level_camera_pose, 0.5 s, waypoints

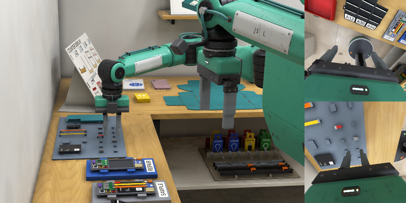R -127 590 1599, 0 100 -1, 99 0 11, 29. L 134 316 974, 0 100 0, -28 0 96, 110. Camera 649, 0 29 96, 100 -1 0
R468647650500600499599500511029 L533579494500600500472500596110

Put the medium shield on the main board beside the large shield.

R470655660500600501599500512029
